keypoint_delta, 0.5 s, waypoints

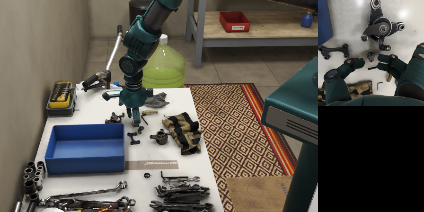R -78 799 1108, -2 100 7, -23 -7 97, 26, tips 0 -23 129, 35 99 133, 12 21 131, -12 21 131, -35 99 133. Camera 824, 1 55 83, 100 -2 0

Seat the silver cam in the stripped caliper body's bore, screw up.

R500512500499501506501501497t500500500i500504496m500500500r500500500l500504496
